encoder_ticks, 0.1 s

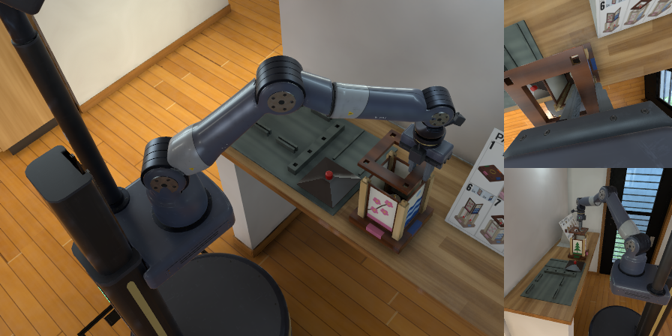R joints 42 57 45 1 79 -45, 519 -402 264, 0 1 -100, 6 -100 -1, 29. Torso joints 542. Base. Camera -236 -778 1298, 36 52 -78, 73 -67 -11
2526,2696,2557,2055,2942,1533,29,542,0,0,2048

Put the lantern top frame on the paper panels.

2531,2716,2571,2054,2908,1527,0,542,0,0,2048
